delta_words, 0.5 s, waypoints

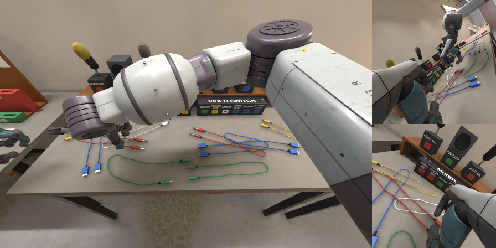R -256 414 322, -2 100 -1, -10 1 100, 12, tips 24 35 133, 26 80 135, 8 54 93. L -566 368 244, 39 87 32, -67 50 -54, 14, tips 24 -34 133, 26 -82 136, 8 -54 93. Base. Head 0 45. Camera 479, 0 71 71, 100 0 0

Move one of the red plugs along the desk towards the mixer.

R right 17 down 26 away 16 cw 27 tipright 1 open 1t500500500i500501501m500500500 L right 0 tipaway 0 open 1t500500500i500500500m500500501
